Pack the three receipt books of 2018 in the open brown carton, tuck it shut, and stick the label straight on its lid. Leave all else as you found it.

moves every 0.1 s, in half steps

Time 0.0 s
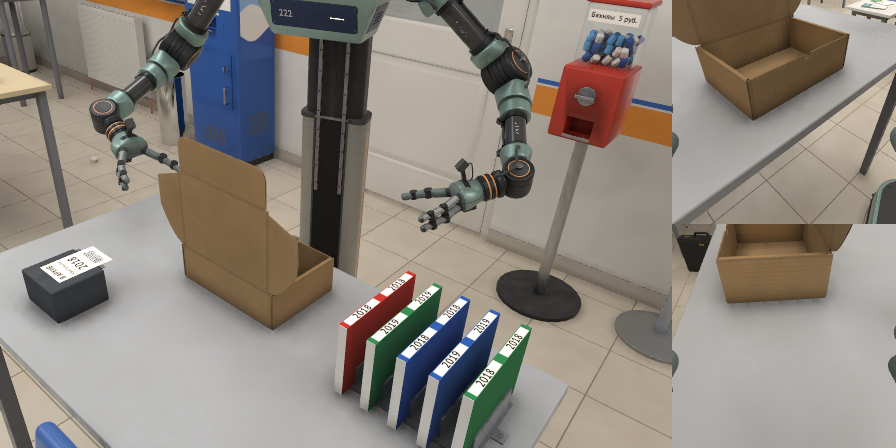C530 R396647562566538436432496427126t500425646i512574647m488574647e394592662 L554640520406530484486508599126t500575645i512426647m488426647e613580596

R501498502 L501498502t500499500i500501500m500501500
L501500497498496501500t500491500i500509500m500509500
L500502491496488502500t500488500i500512500m500512500
L502508481496478500500t500489500i500511500m500511500
L505512473494470501500t500492500i500511500m500511500
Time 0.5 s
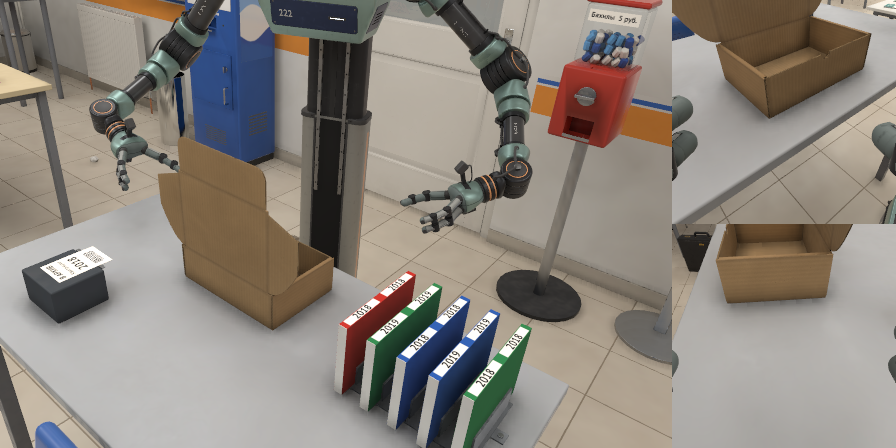C530 R396647562566539436432496427126t500425646i512574647m488574647e394592662 L554641516408529474476510596107t500563646i512439647m488439647e613580597

L509514467493466499500t500493500i500511500m500511500
L515514467495464498500t500494500i500511500m500511500
L517510466495462498500t500494500i500511500m500511500
L519508465496462495500t500494500i500511500m500511500
L520504467498462495500t500493500i500511500m500511500
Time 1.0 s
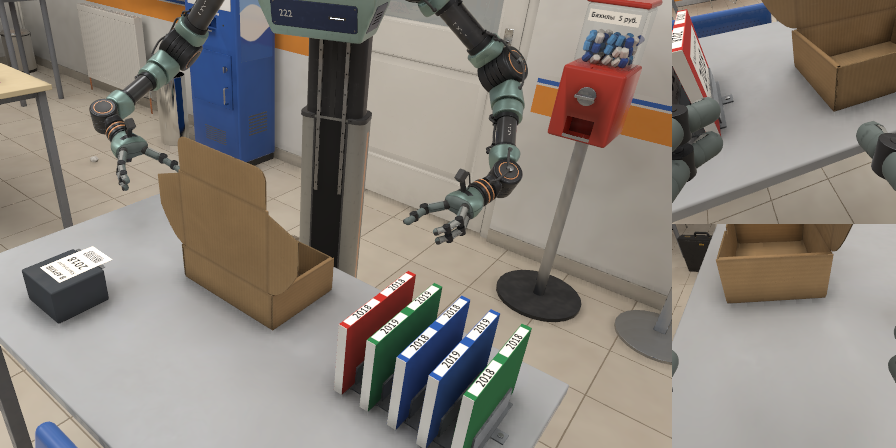C530 R396647562566539436432496427126t500425646i512574647m488574647e394592662 L559644506422529444446516583080t500553646i512456647m488456647e612581602

L522498466498464495500t500492500i500511500m500511500
L523492463499464494500t500491500i500512500m500512500
L522484461501464493500t500491500i500512500m500512500
L519476460503464492500t500491500i500505500m500505500
L515468456505464491500t500490500i500505500m500505500
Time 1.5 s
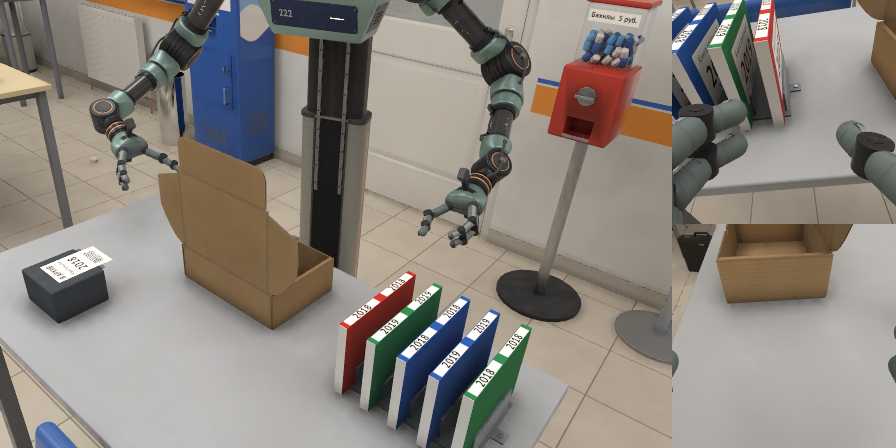C530 R396647562566539436432496427126t500425646i512574647m488574647e394592662 L565641495446534423424519562053t500540646i512470647m488470647e614579605

L511462453511466491500t500489500
L505456449516468491500t500496499i500505499m500505499
L505450445520468491500t500486496i500513497m500513497
L505450445524472489500t500497499i500502499m500502499
L509452448526476490500t500488497i500507498m500507498
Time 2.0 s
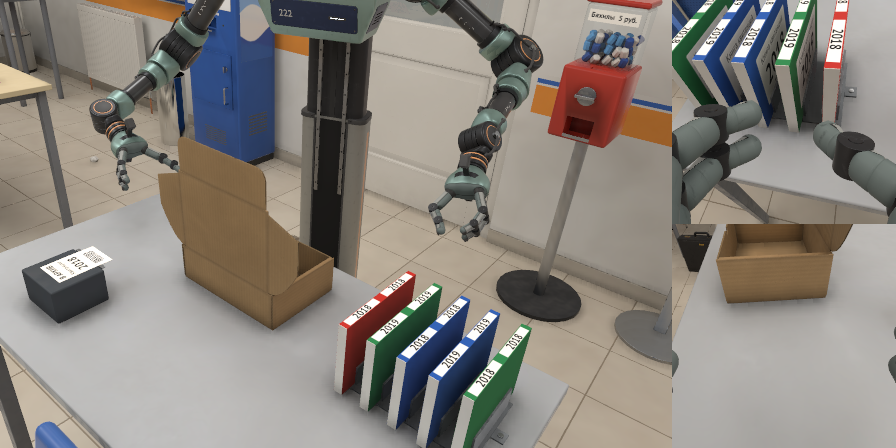C530 R396647562566539436432496427126t500425646i512574647m488574647e394592662 L567630481471551419411518543032t500527644i512478645m488478645e618573596

L513454452529480491500t500502501i500494501m500494501
L519452456532482494500
L523450459533484496500
L525448462535486499500t500502501
L523444468535490504500
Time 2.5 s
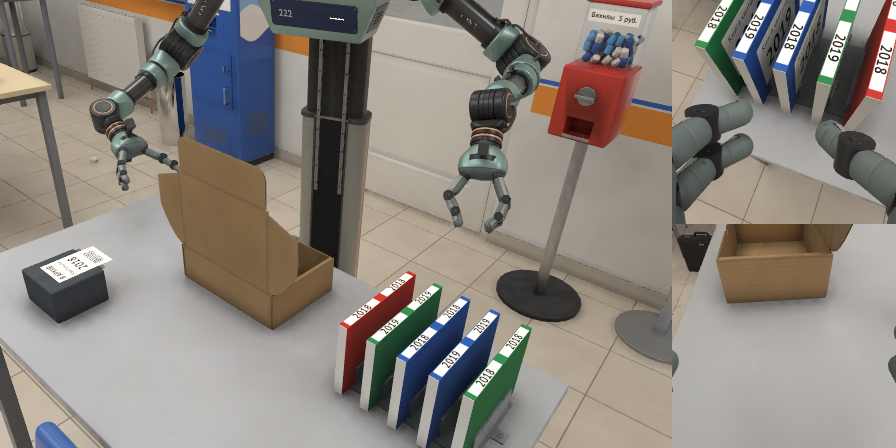C530 R396647562566539436432496427126t500425646i512574647m488574647e394592662 L572618470484574435406509534038t500528645i512473646m488473646e617570581

L516448477530494508500
L510458489523496507500
L505472496515498504500
L501486502505500502500
hold
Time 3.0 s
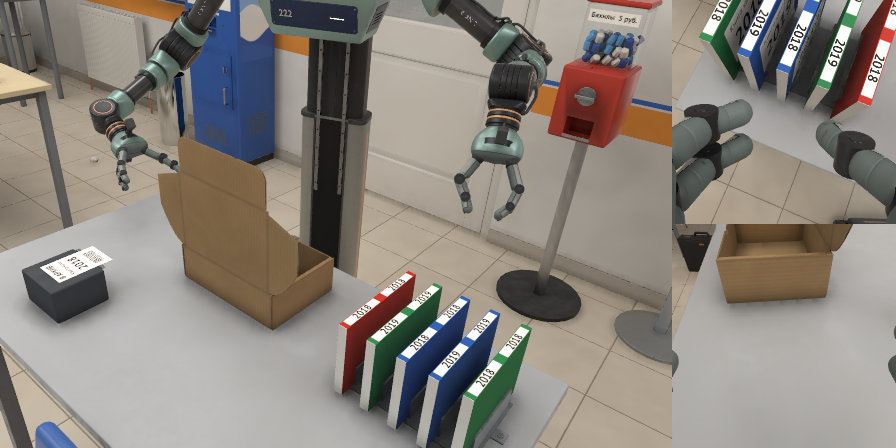C530 R396647562566539436432496427126t500425646i512574647m488574647e394592662 L574611467481582446406500533038t500528645i512473646m488473646e614568573

hold
L501498502
hold
hold
L502496504
hold
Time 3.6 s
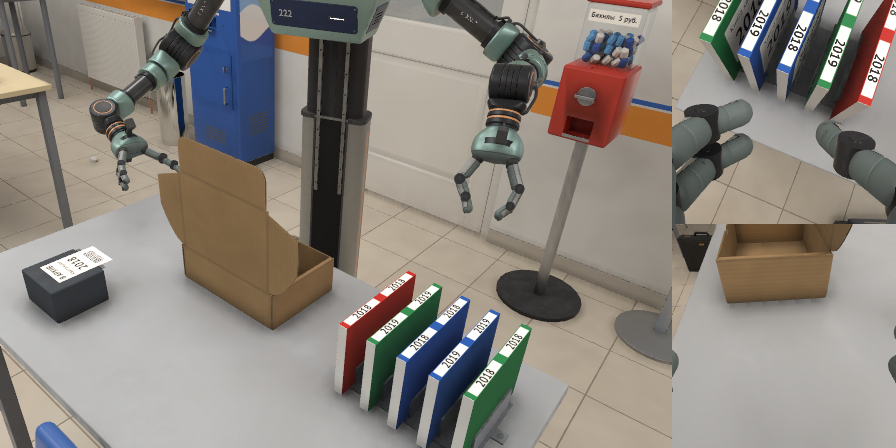C530 R396647562566539436432496427126t500425646i512574647m488574647e394592662 L574610467481582446406500533038t500528645i512473646m488473646e614568573

hold
hold
B500501499
B500509489
B501523473
B502538455
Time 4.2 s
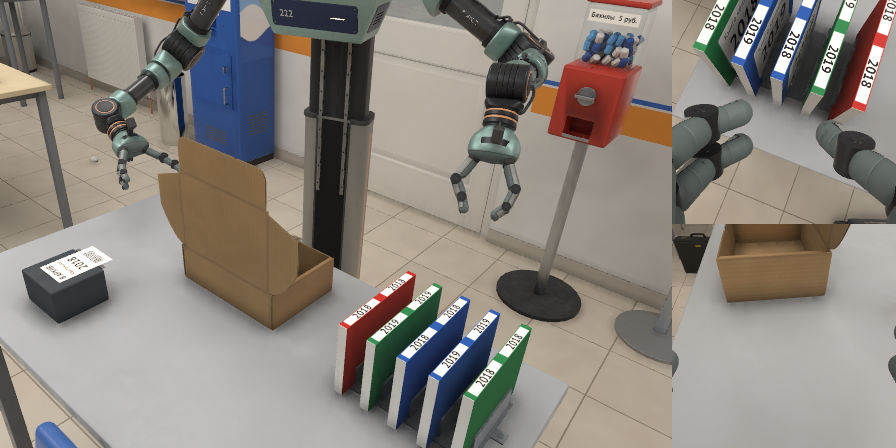C530 R395648565564538433429496430126t500425646i512574647m488574647e399592665 L570610464480582446407501536038t500528645i512473646m488473646e616568568

B503549443
B504556434
B505560430
B505556434
B504547444
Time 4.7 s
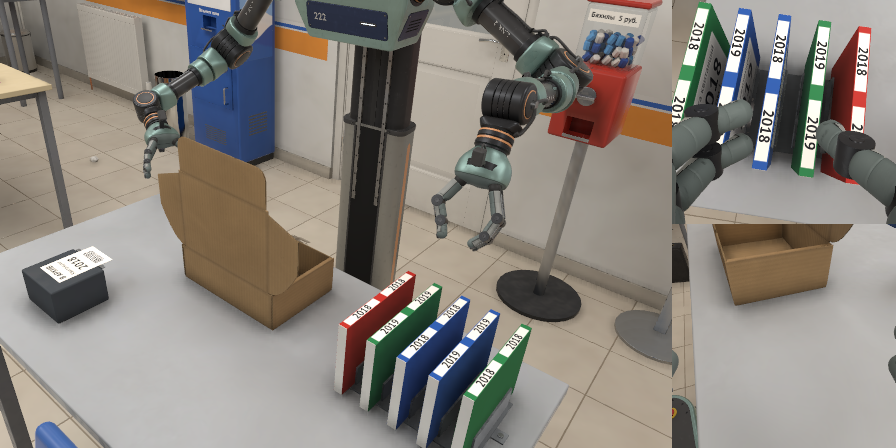C530 R408647578547539421415496447126t500425646i512574647m488574647e432592675 L556611440468582452417500556038t500528645i512473646m488473646e621568531

B503535457
B501521474
hold
hold
hold
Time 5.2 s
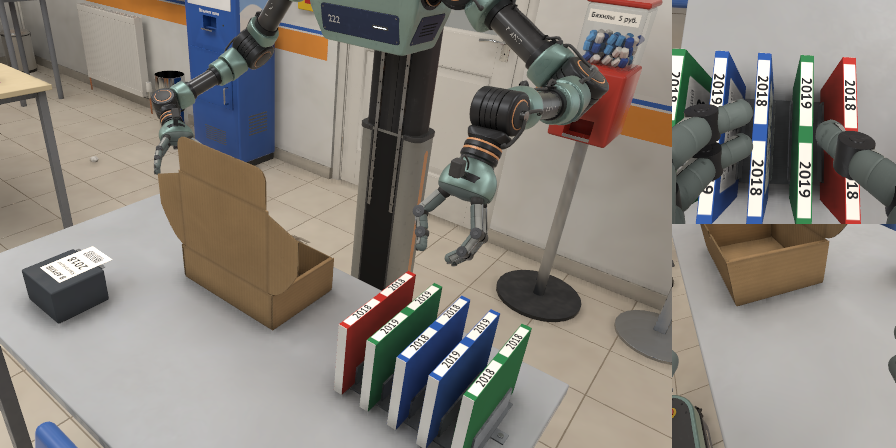C530 R412647582540539417411496455126t500425646i512574647m488574647e444592677 L547610432464582455422500563038t500528645i512473646m488473646e621568518

hold
hold
hold
hold
hold
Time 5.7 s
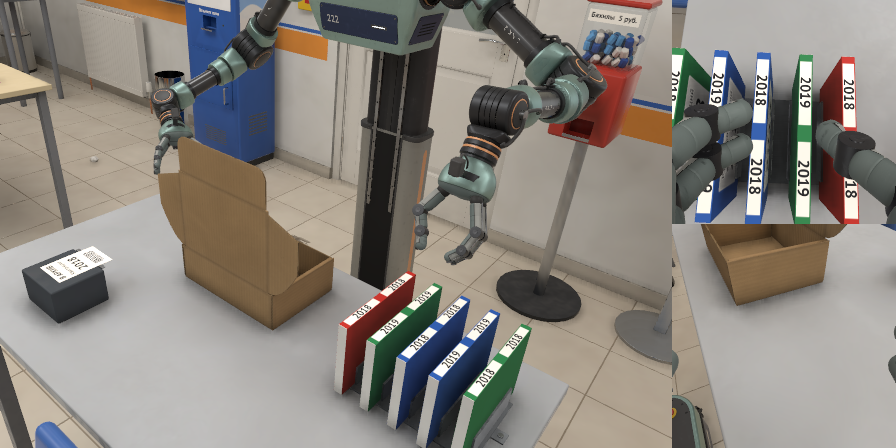C530 R412647582540539417411496455126t500425646i512574647m488574647e444592677 L547611432464582455422500563038t500528645i512473646m488473646e621568518

hold
L490510513
L480528522
L463550536
L452568548
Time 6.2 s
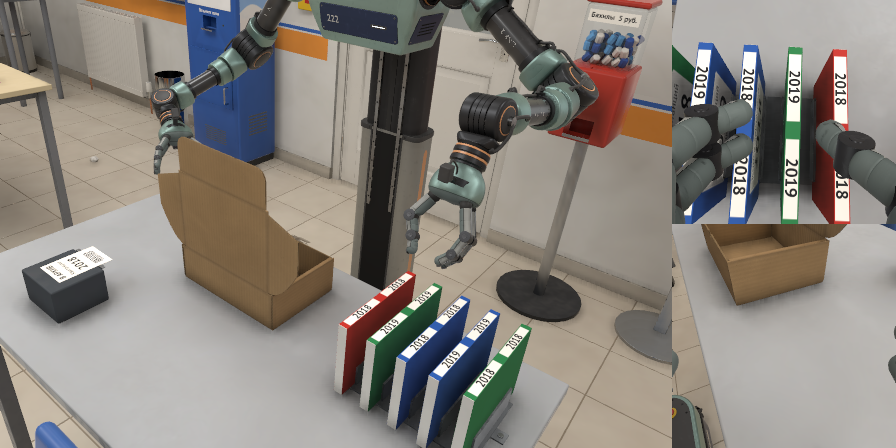C530 R412647582540539417411496455126t500425646i512574647m488574647e444592677 L543616436464582455422500563038t500528645i512473646m488473646e618574520

L444578552
L447578552
L459562541
L476542527
L490524513
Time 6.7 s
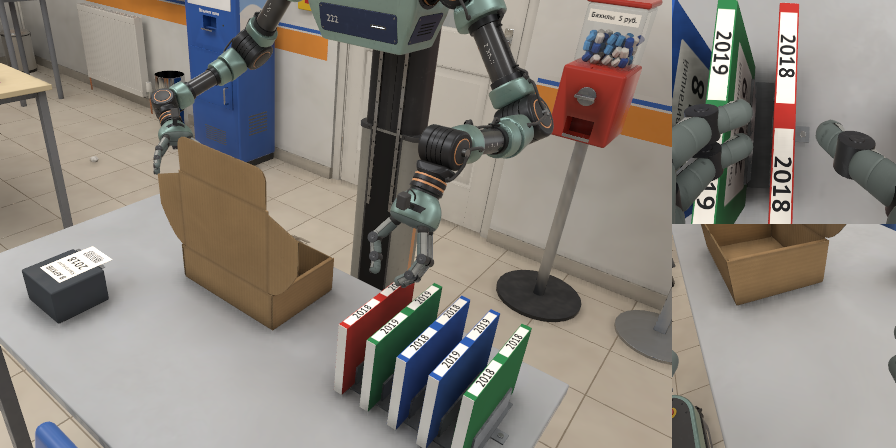C530 R412647582540539417411496455126t500425646i512574647m488574647e444592677 L532633446464582455422501563038t500528645i512473646m488473646e606592532

hold
hold
hold
hold
hold
L499506499t500496500i500504500m500504500
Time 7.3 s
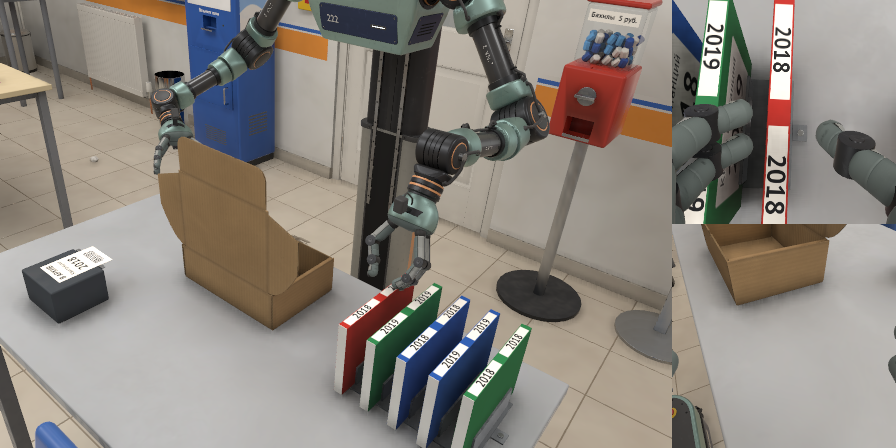C530 R412647582540539417411496455126t500425646i512574647m488574647e444592677 L531635447464582455422500563038t500528645i512473646m488473646e605592532

L497516494
L494528491t500495500i500504500m500504500
L492536489501500501500t500496500i500504500m500504500
L490538487t500496500i500504500m500504500
L492536489t500496500i500504500m500504500
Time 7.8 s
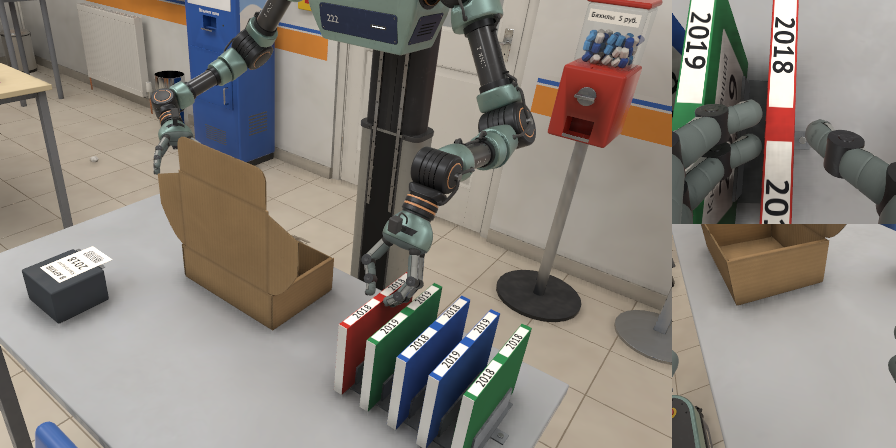C530 R412647582540539417411496455126t500425646i512574647m488574647e444592677 L529643444464582456422499563025t500521645i512479646m488479646e599596533

L494526491t500496500i500504500m500504500
L497516494t500496500i500504500m500504500
Lt500496500i500504500m500504500
Lt500496500i500504500m500504500
Lt500496500i500504500m500501500
L501496501t500495498i500504499m500504499
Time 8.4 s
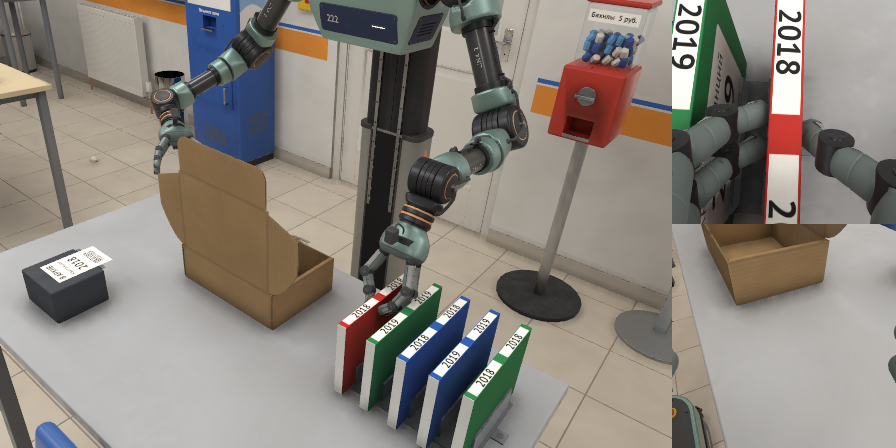C530 R412647582540539417411496455126t500425646i512574647m488574647e444592677 L528647443464582456422500563015t500516646i512484647m488484647e596597533

L503484503t500482491i500513494m500514494
L503468503t500471483i500522489m500523489
L504444507501500499500t500469481i500525487m500525487
L508428514504502496500i500525488m500525488
L508432528506504492500t500470482
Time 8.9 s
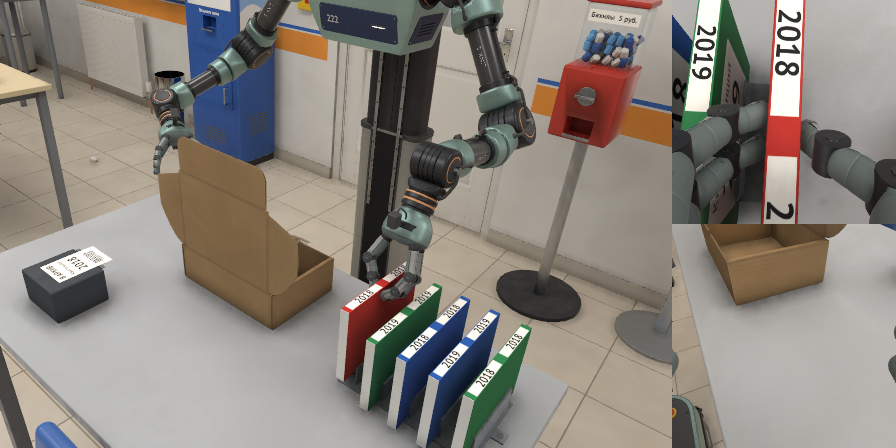C530 R412647582540539417411496455126t500425646i512574647m488574647e444592677 L529638444465583457422500563011t500514644i512485646m488485646e600594531

L505448542507508490500
L492470561503516492500
L480480576494524494500
L468488587487530498500
L465486587483534500500
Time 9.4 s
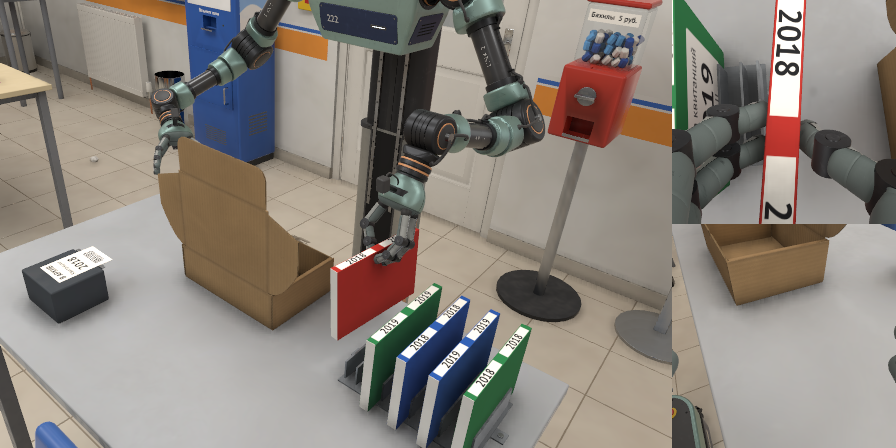C530 R412647582540539417411496455126t500425646i512574647m488574647e444592677 L526630460464585461434506574011t500514644i512485646m488485646e605595536

L463484579482536501500
L463482565482536501500
L464482552482536501500
L467482544482534501500
L469480542480534503500
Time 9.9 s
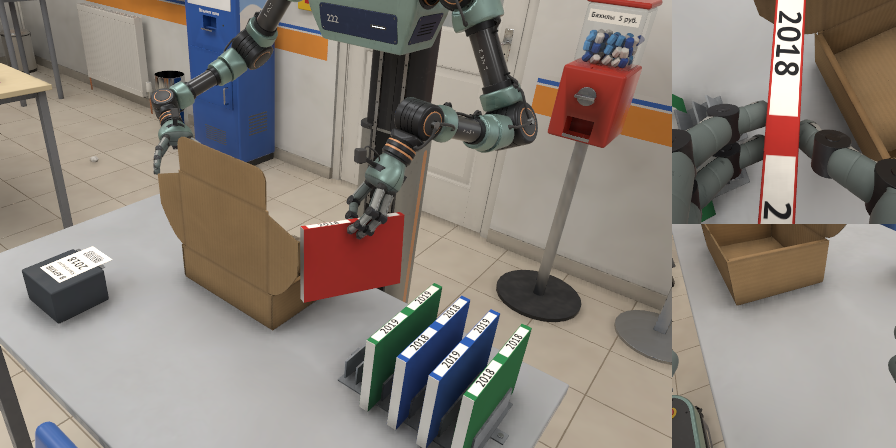C530 R412647582540539417411496455126t500425646i512574647m488574647e444592677 L516627475451578461460519589011t500514644i512485646m488485646e605599547

L470480541480536503500
L469480539480536503500
L466484542482536501500
L461488541482534501500
L456494538482534501500
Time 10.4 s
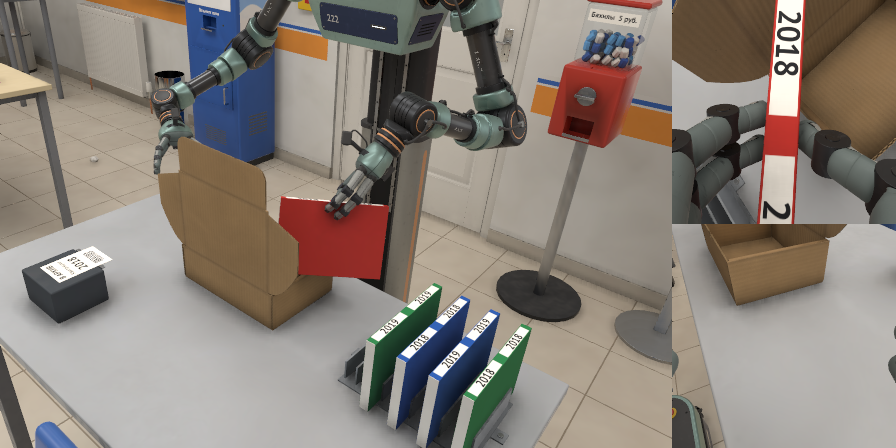C530 R412647582540539417411496455126t500425646i512574647m488574647e444592677 L506623486438571466489535593011t500513644i512485646m488485646e601602555

L452500536480536503500
L449504536479536501500
L449506536479536501500
L450506535480534503500t500471483i500526487
L449506536480536503500
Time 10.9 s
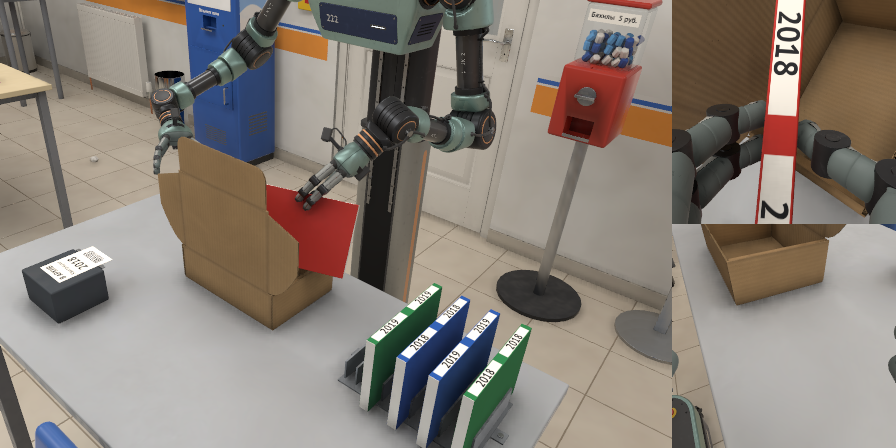C530 R412647582540539417411496455126t500425646i512574647m488574647e444592677 L493625495428565475516551585011t500513644i512485646m488485646e587607566

L449506536480536500500
L449506536480534500500
L449506536480534503500
L454506534482534504500
L459504529483530503500
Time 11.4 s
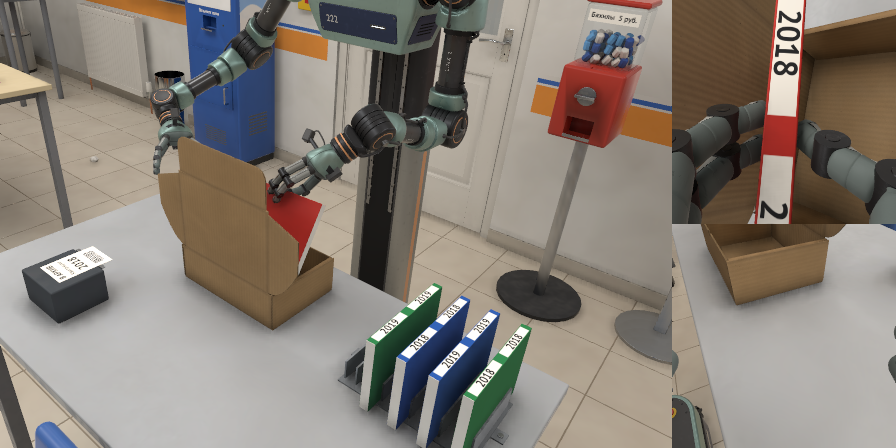C530 R411647582540538417411496455126t500425646i512574647m488574647e444592677 L479627504422561488539564566011t500513644i512485646m488485646e573609572

L470502521487522501500
L481500515492514500500
L494498508
L500496503499502501500
hold
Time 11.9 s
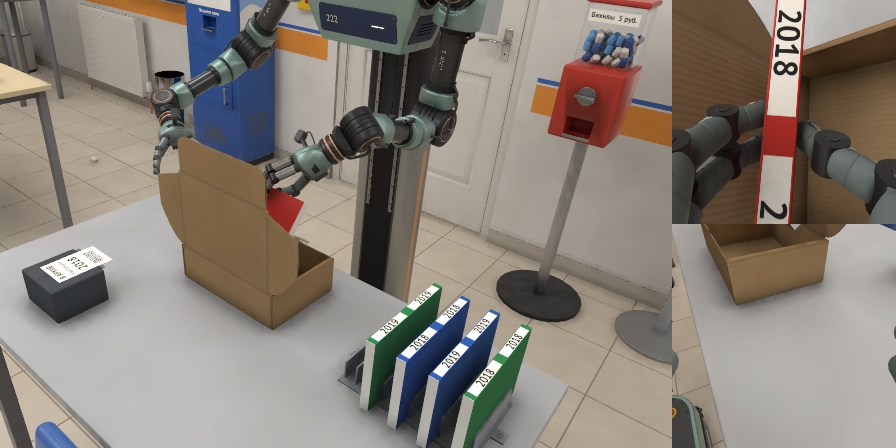C530 R411647582540538417411496455126t500425646i512574647m488574647e444592677 L473628508421560493546568557011t500513644i512485646m488485646e567609574

L504496499499500501500
L504498499
L501510496t500472484m500526487
L499528493499498501500
L493552487499496504500
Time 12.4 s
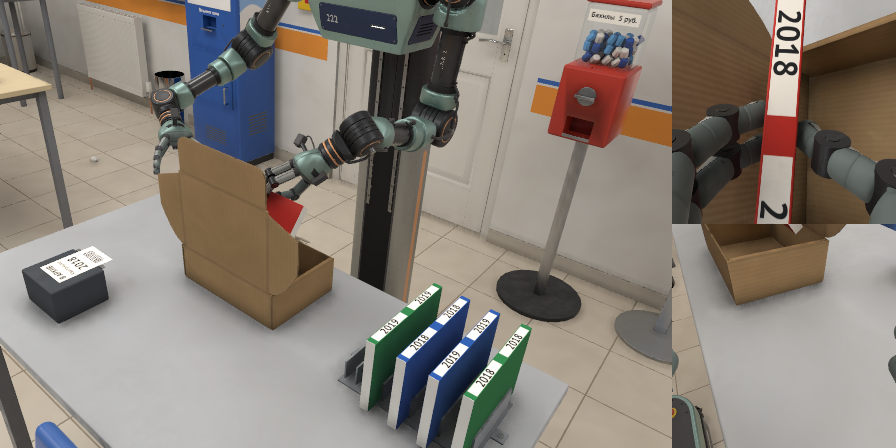C530 R412647582540538417411496455126t500425646i512574647m488574647e444592677 L473631507421560492546568557011t500513644i512485646m488485646e567609573

L492570483
L492574483499496504500
L494566486
L499556493
L503542497496502501500
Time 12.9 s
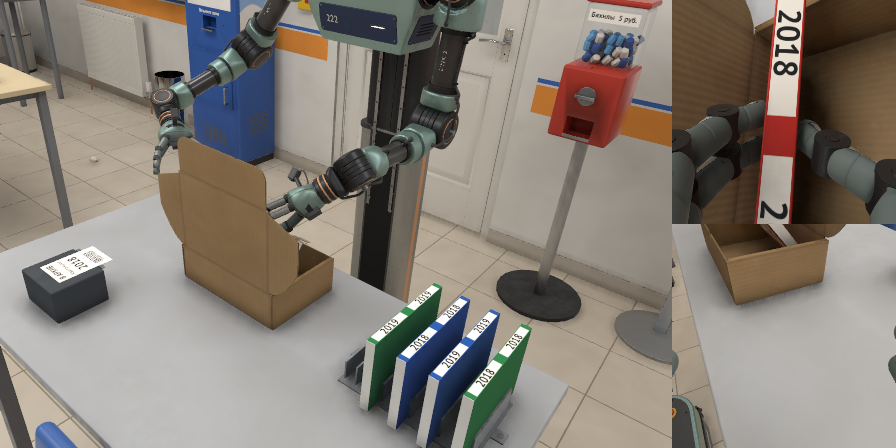C530 R411647582540538417411496455126t500425646i512574647m488574647e444592677 L470649503419558490543569558011t500513644i512485646m488485646e567609570

L504526501494502500500
L506514503496502499500
hold
L503500503
hold
hold
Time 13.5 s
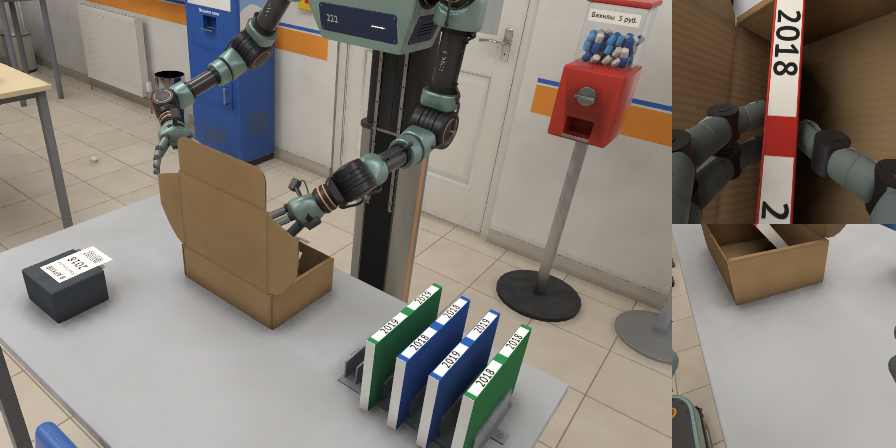C530 R412647582540538417411496455126t500425646i512574647m488574647e444592677 L470654503420559490544570556011t500513644i512485646m488485646e567609570

L503498500501502499500t500478489i500521490m500520491
L504500501503502497500t500492497i500507497m500507497
L504502501507500493500t500501500i500499500m500499500
L506506503514500489500t500502500i500498500m500498500
L506508503521502485500t500502499i500496500m500497500
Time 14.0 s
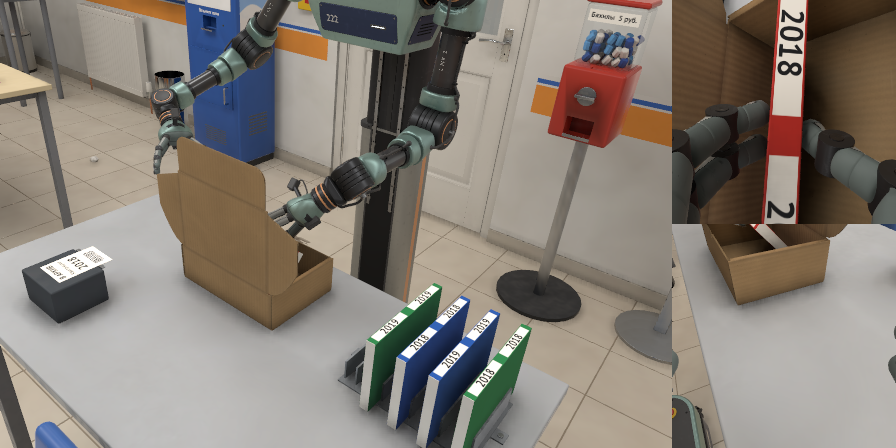C530 R412647582540538417411496455126t500425646i512574647m488574647e444592677 L471655504422563494548565560016t500517645i512484646m488483646e566609568

L507508504526502480500t500503499i500495500m500496500
L508502506521502482500t500509500i500491500m500491500
L511494509516502487500t500511500i500492500
L513480513509502494500t500510500m500494500
L514462514503500497500t500506500
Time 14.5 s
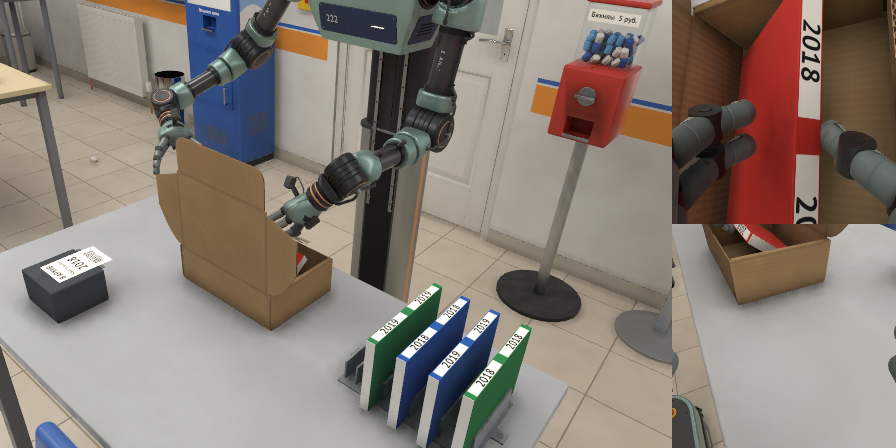C530 R411647582540538417411496455126t500425646i512574647m488574647e444592677 L473655506431572507556548568039t500531645i512474646m488475646e564608564

L518448510501498499500
L525440500503496500500t500498500
L537446481504490501500t500496500
L553456459507482501500
L570474443508476500500
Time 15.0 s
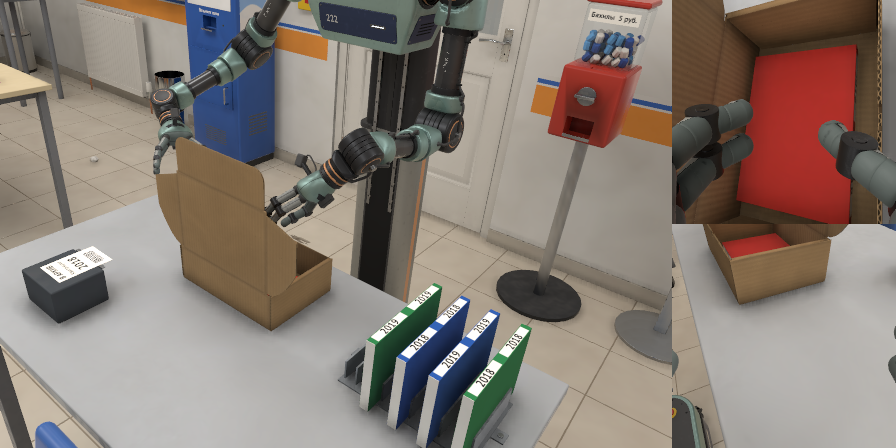C530 R411647582540538417411496455126t500425646i512574647m488574647e444592677 L480642503431572503551545574039t500529645i512473646m488473646e571609562

L580484430510472501500
L584490426511468503500
L581488426511468503500
L580484427511466500500
L576482431511466500500
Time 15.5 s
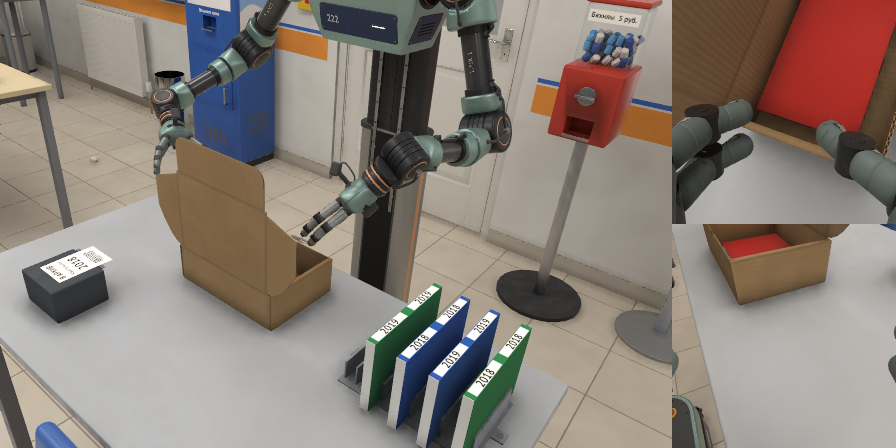C530 R412647582540538417411496455126t500425646i512574647m488574647e444592677 L501638484431572491528537589038t500528645i512473646m488473646e595603547

L571476433513464502500
L567470437511464503500
L567468440511462503500
L566468441513462502500
L566468438513462502500
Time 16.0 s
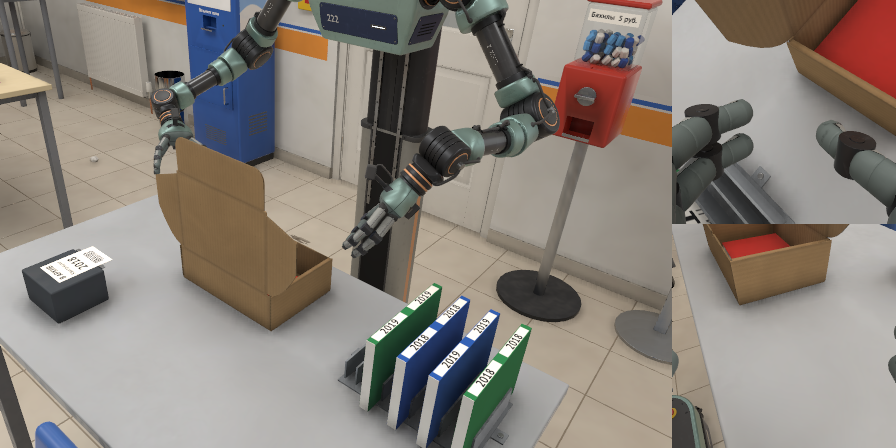C530 R412647582540538417411496455126t500425646i512574647m488574647e444592677 L518631467435572477497527596038t500528645i512473646m488473646e613590536

L564470440513462502500
L561478443513462502500
L558486443513462502500
L553500445513464502500
L551508447511464500500
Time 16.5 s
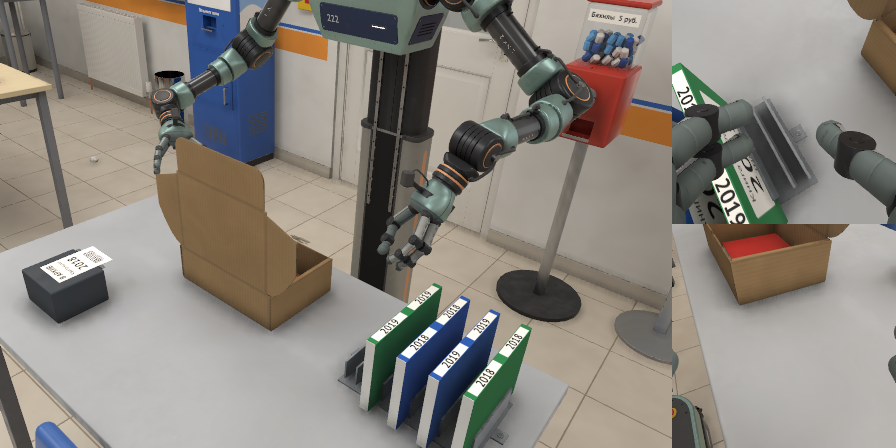C530 R412647582540539417411496455126t500425646i512574647m488574647e444592677 L534627451443575466465515592038t500528645i512473646m488473646e622577528

L549514447511462500500
L549516447513462502500
L547518448513462502500
L547518448513462502500
L544518454511466500500
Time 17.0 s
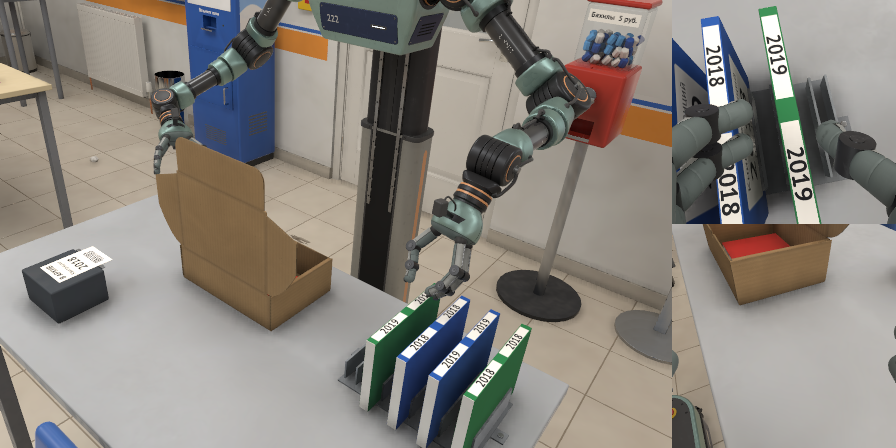C530 R412647582540539417411496455126t500425646i512574647m488574647e444592677 L546632436456579458436505577038t500528645i512473646m488473646e619578525

L539516459511468500500
L529510469507476499500
L519506482503486500500
L510502493
L504498499500498500500
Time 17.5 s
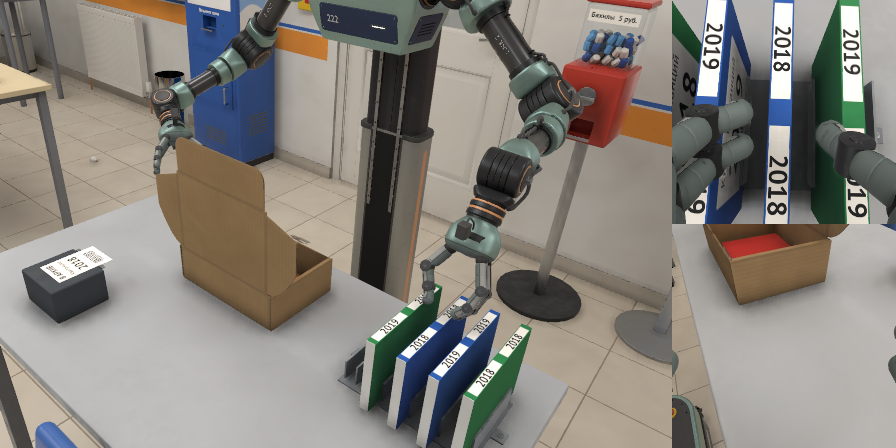C530 R412647582540539417411496455126t500425646i512574647m488574647e444592677 L553635429463582456423500564038t500528645i512473646m488473646e615579523

hold
hold
L496512499t500497500i500503500m500504500
L492526491500498500500t500496500i500504500
L487542487m500504500
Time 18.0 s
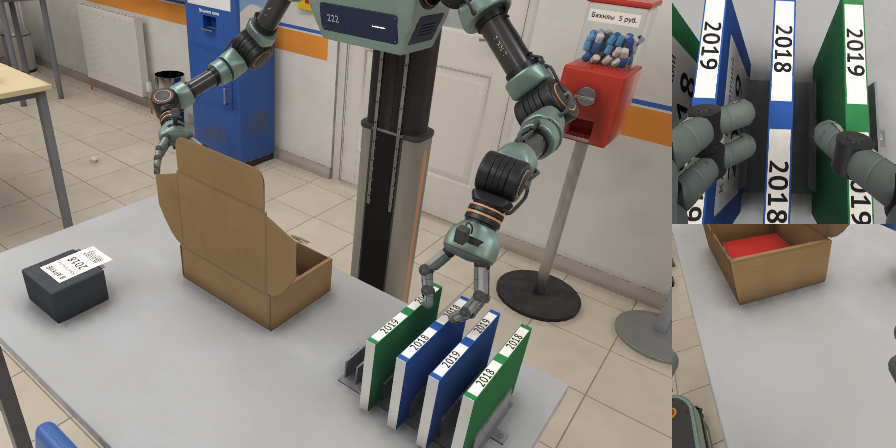C530 R412647582540539417411496455126t500425646i512574647m488574647e444592677 L553638428464582455423500563033t500526645i512475646m488476646e612582523

L486548486t500496500i500504500m500504500
L489542489t500496500i500504500m500504500
L493528493i500504500m500504500
L500510497t500496500i500504500m500504500
L501504501i500504500m500504500
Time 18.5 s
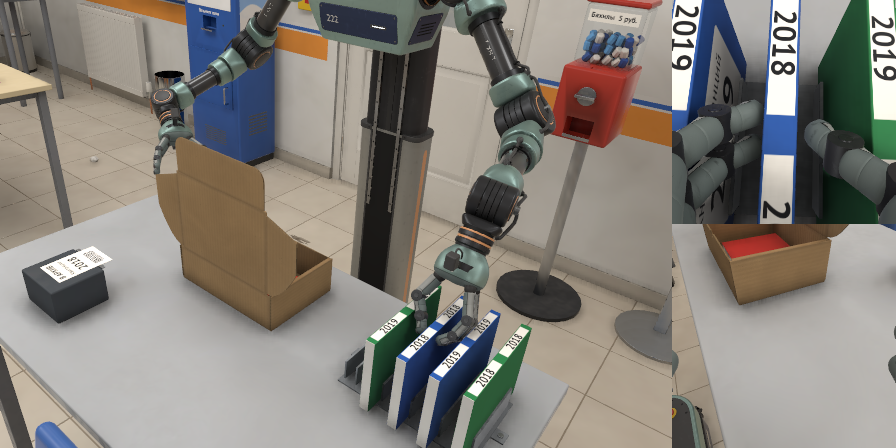C530 R412647582540539417411496455126t500425646i512574647m488574647e444592677 L550647425464582455422500563023t500521645i512481646m488481646e604587523

Lt500497500i500504500m500504500
Lt500497500i500504500m500504500
Lt500497500i500504500m500504500
L501494501t500499500i500504500m500499500
L501484501t500495499i500503499m500504499
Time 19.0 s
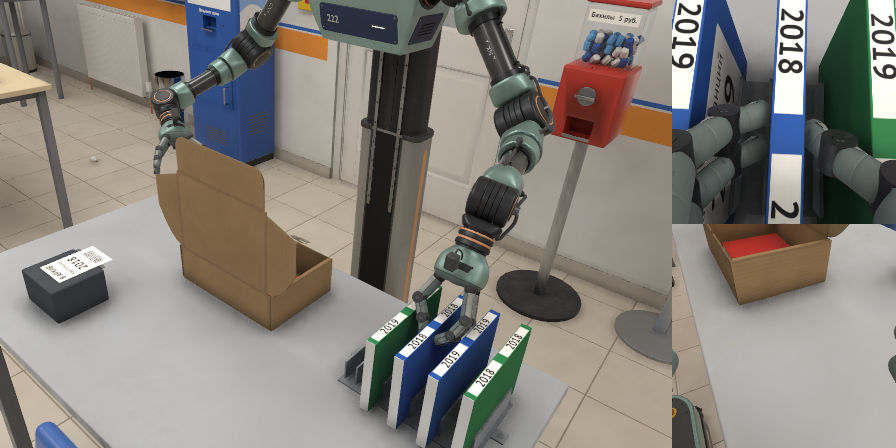C530 R412647582540539417411496455126t500425646i512574647m488574647e444592677 L550647425464582455422500563016t500518645i512485647m488485647e604587523

L501468501t500482492i500513494m500514494
L500442503501500499500t500471484i500522489m500523489
L500416503503500497500t500469482i500524488m500525488
L501392504506500494500i500525488m500525488
L501384504510500493500
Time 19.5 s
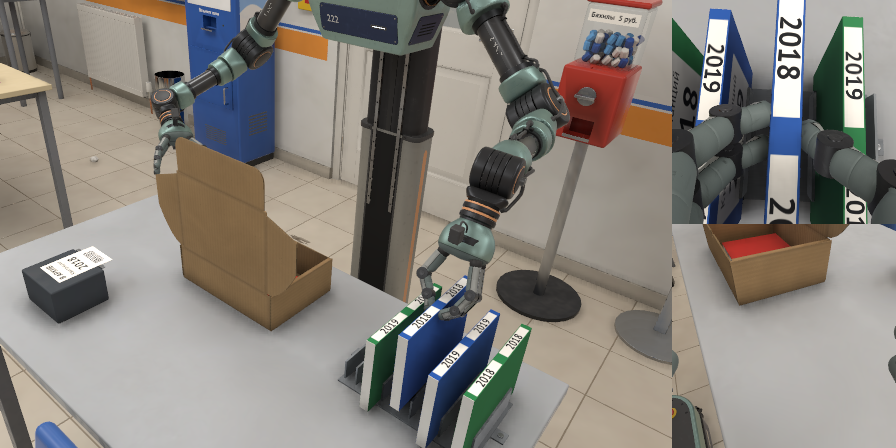C530 R412647582540539417411496455126t500425646i512574647m488574647e444592677 L550632425466584457422500563011t500515644i512486646m488486646e609581520

L500380503513500490500
L499386504516502487500
L494396511513504487500
L488414523507508490500
L480442542497516494500
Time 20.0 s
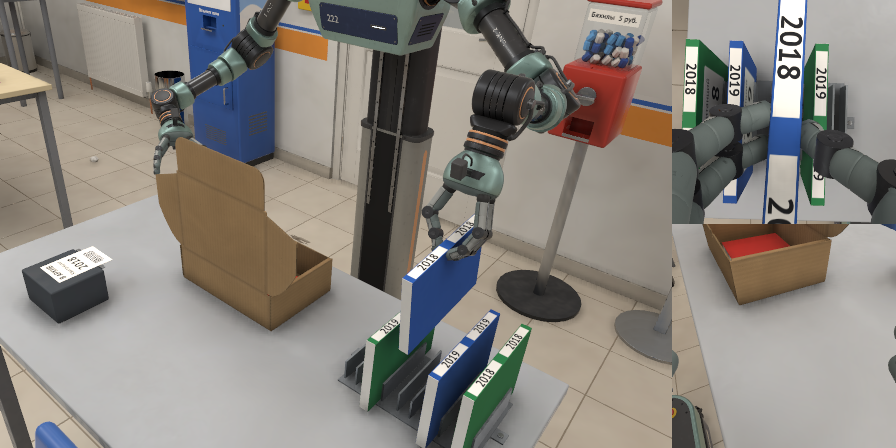C530 R412647582540539417411496455126t500425646i512574647m488574647e444592677 L549605427474591467424501565011t500515644i512487646m488486646e608572511

L473466558490524499500
L465484570484530501500
L460494576483532503500
L455500580482532504500
L454504579480532503500
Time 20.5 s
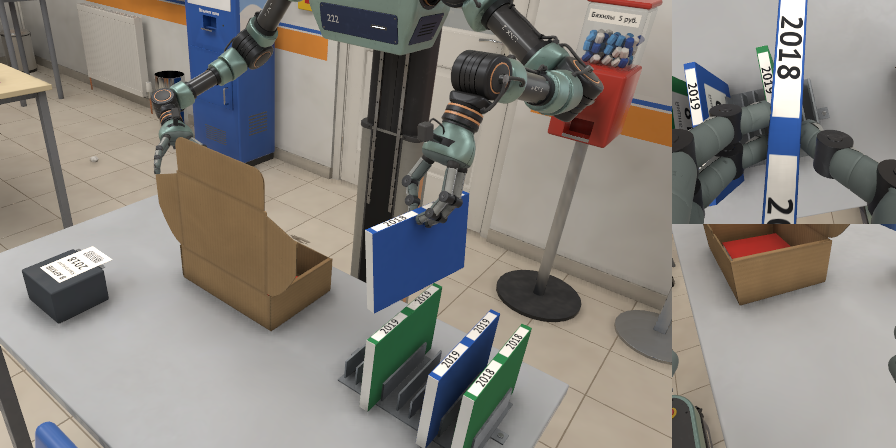C530 R412647582540539417411496455126t500425646i512574647m488574647e444592677 L539602444465586463442511581011t500515644i512486646m488486646e620567516

L453508580480532503500
L450514580482532504500
L447518580482534504500
L446522579480534503500
L446524579480532503500
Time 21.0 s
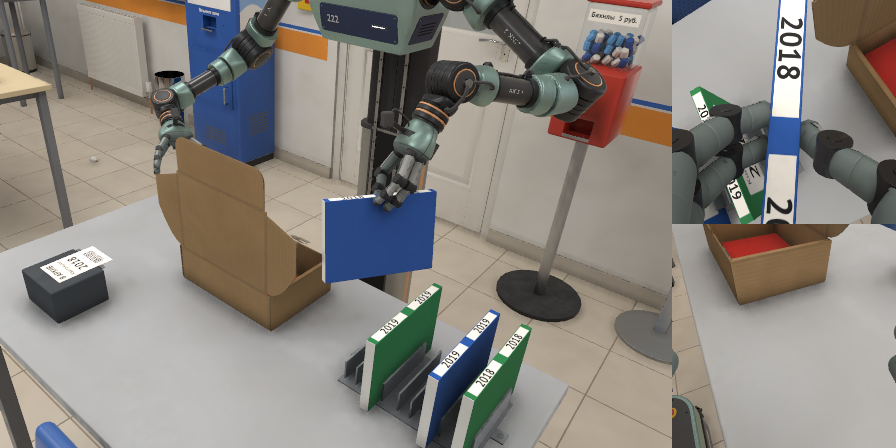C530 R412647582540539417411496455126t500425646i512574647m488574647e444592677 L525606464451578461468526591011t500515644i512486646m488486646e623572524

L444526580480532503500
L444526580480534503500
L444524577480532503500
L443526579480534503500
L443526576480534503500
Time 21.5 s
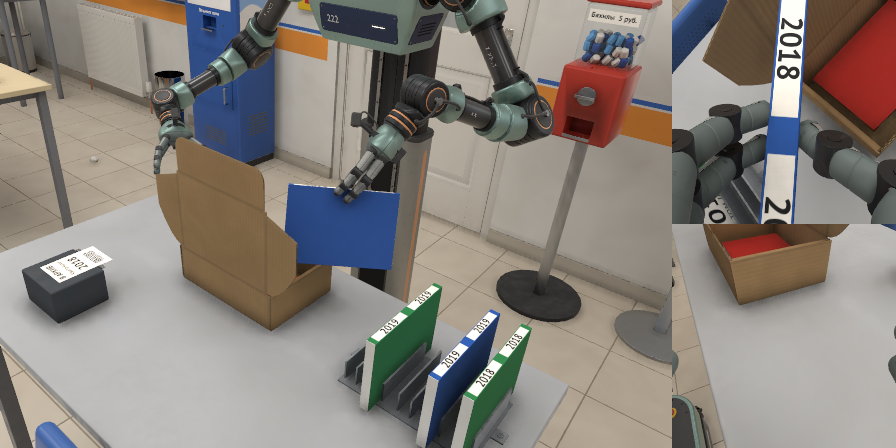C530 R412647582540539417411496455126t500425646i512574647m488574647e444592677 L510614484438570464494541591011t500515644i512486646m488486646e610596547

L443524567479534504500
L443524559479532504500
L444524546480532503500i500527486m500526487
L445526538480534503500
L443522531479534504500
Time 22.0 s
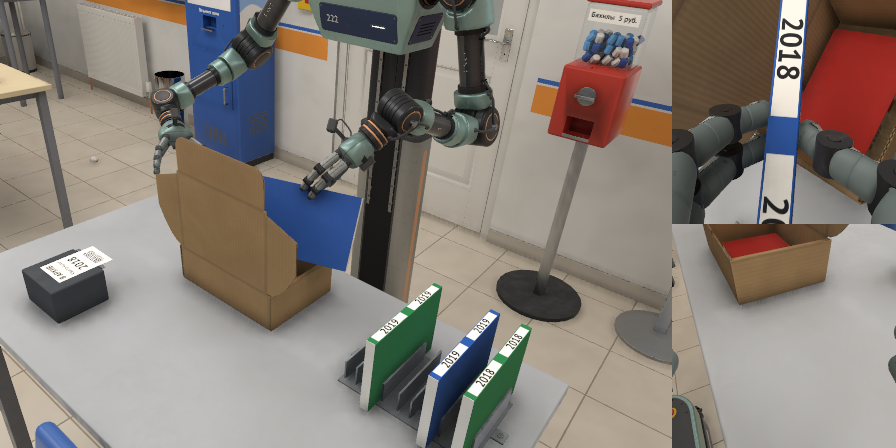C530 R412647582540539417411496455126t500425646i512574647m488574647e444592677 L494621498427563472518557580011t500514644i512486646m488486646e590607570

L445522529479534504500
L445522532479534504500
L446522531480532503500
L449520528482530504500
L456518524483526503500
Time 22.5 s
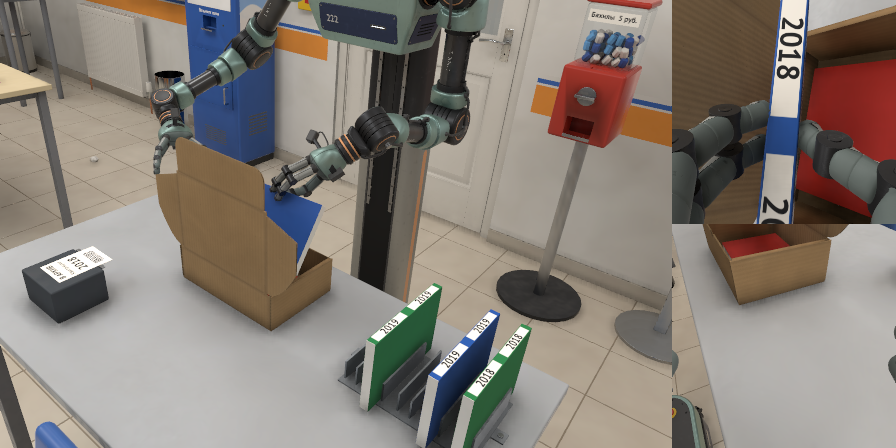C530 R412647582540538417411496455126t500425646i512574647m488574647e444592677 L479628506419557484537570562011t500514644i512486646m488486646e575608577

L469512517486520503500
L482506513491514503500t500472485
L494502506
L500498503499502501500
hold
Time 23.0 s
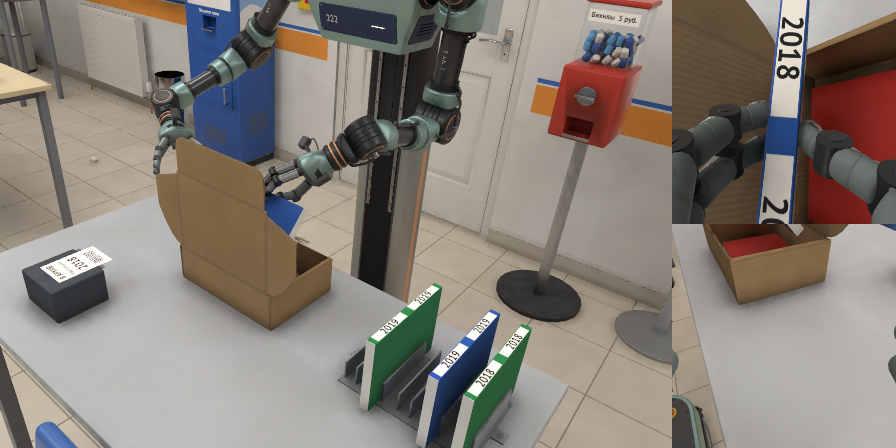C530 R412647582540538417411496455126t500425646i512574647m488574647e444592677 L474630509417555489542574553011t500514644i512486646m488486646e570608578

hold
L504496501499500501500
L504498499
L501508496499498501500
L497522489499496504500
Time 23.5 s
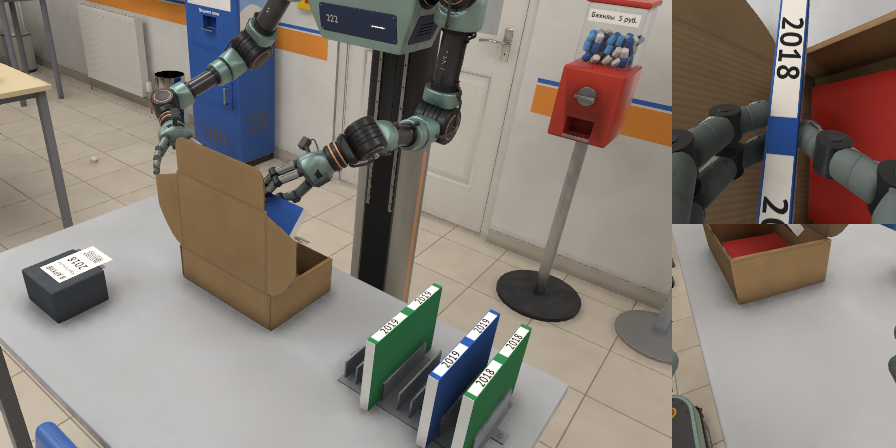C530 R412647582540538417411496455126t500425646i512574647m488574647e444592677 L474631508417555489542574553011t500514644i512486646m488486646e570608578

L493540484499494504500
L492554480499494504500
L493556484499496504500
L499552490497498503500
L503540497496500501500
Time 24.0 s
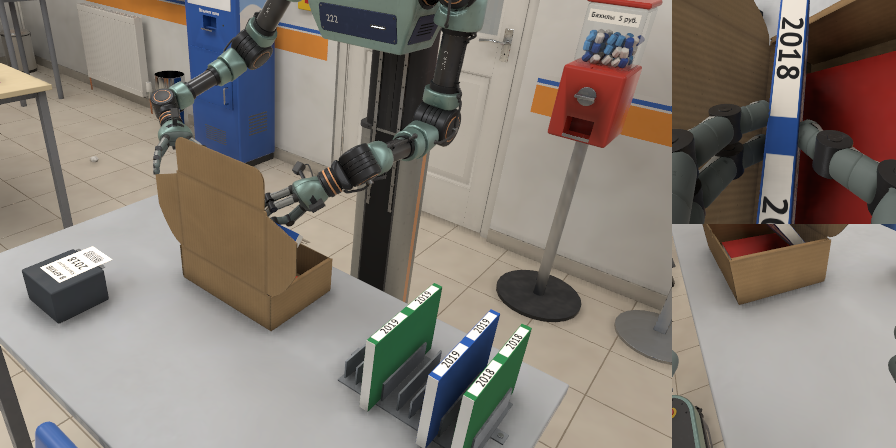C530 R411647582540538417411496455126t500425646i512574647m488574647e444592677 L471644504416553485538575554011t500514644i512486646m488486646e570609575

L506532503494502500500
L507520504496504499500
L506510506
L504504504497502500500
hold
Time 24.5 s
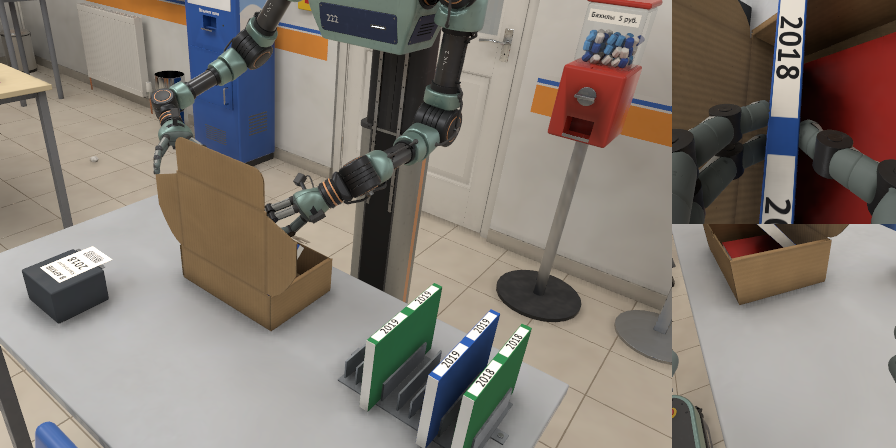C530 R412647582540538417411496455126t500425646i512574647m488574647e444592677 L472650505416553486539576551011t500515644i512486646m488486646e570609575

hold
L503498500
L503500500501500499500t500478490i500521490m500520491
Lt500492497i500508497m500507497
L503500500503500497500t500501500i500499500m500499500
L503504500509500492500t500502500i500498500m500498500
